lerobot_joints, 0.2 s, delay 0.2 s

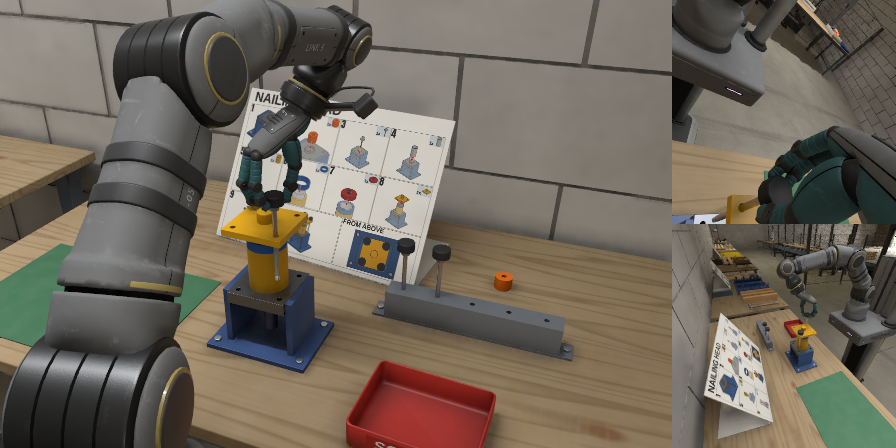R joints -15 38 -20 65 33 109 -144, 463 78 259, 0 0 -100, -79 61 0, 20, tips 12 23 105, 21 55 105, 5 56 105. Torso joints 568. Base. Camera -174 -268 605, 82 33 -47, 38 -92 0
{"j1.pos": -14.6, "j2.pos": 37.9, "j3.pos": -19.8, "j4.pos": 65.2, "j5.pos": 33.1, "j6.pos": 109.3, "j7.pos": -144.3, "grip.pos": 25, "thumb_x.pos": 12.3, "thumb_y.pos": 23.0, "thumb_z.pos": 104.7, "index_x.pos": 20.9, "index_y.pos": 55.4, "index_z.pos": 105.2, "middle_x.pos": 5.4, "middle_y.pos": 56.0, "middle_z.pos": 105.0, "t1.pos": 567.6, "forward.pos": 0.0, "left.pos": 0.0, "turn_left.pos": 0.0}

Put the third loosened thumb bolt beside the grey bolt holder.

{"j1.pos": -13.6, "j2.pos": 23.7, "j3.pos": -25.2, "j4.pos": 70.8, "j5.pos": 44.4, "j6.pos": 100.1, "j7.pos": -108.0, "grip.pos": 7, "thumb_x.pos": 15.3, "thumb_y.pos": 42.0, "thumb_z.pos": 97.7, "index_x.pos": 19.2, "index_y.pos": 46.1, "index_z.pos": 102.5, "middle_x.pos": 5.1, "middle_y.pos": 47.6, "middle_z.pos": 101.9, "t1.pos": 567.6, "forward.pos": 0.0, "left.pos": 0.0, "turn_left.pos": 0.0}
